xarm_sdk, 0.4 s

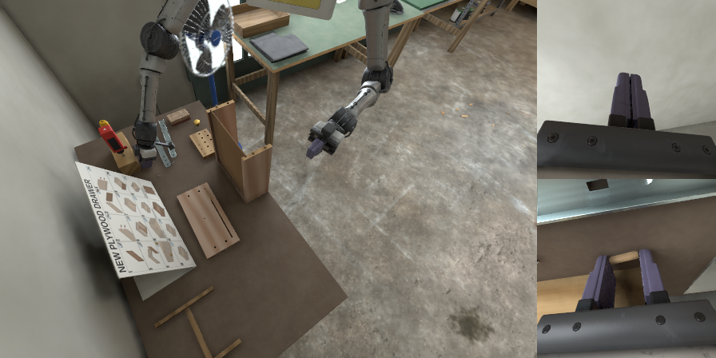R 528 -479 798, 28 -25 -93, 66 75 0, 30. L 516 198 1120, 90 -43 0, 43 90 0, 0. Base. Camera 1007 170 1700, -52 -10 -85, -27 96 5
right.set_servo_cartesian([527.5, -479.0, 798.2, 180.0, 21.9, 138.9])
right.set_gripper_position(273)
left.set_servo_cartesian([516.4, 197.6, 1120.3, -138.1, 89.8, -163.3])
left.set_gripper_position(0)
base.move(0.0, 0.0, 0.0)

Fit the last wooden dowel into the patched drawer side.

right.set_servo_cartesian([527.1, -477.9, 802.2, 180.0, 21.9, 138.9])
right.set_gripper_position(0)
left.set_servo_cartesian([516.3, 197.8, 1120.5, -140.6, 89.8, -165.8])
left.set_gripper_position(45)
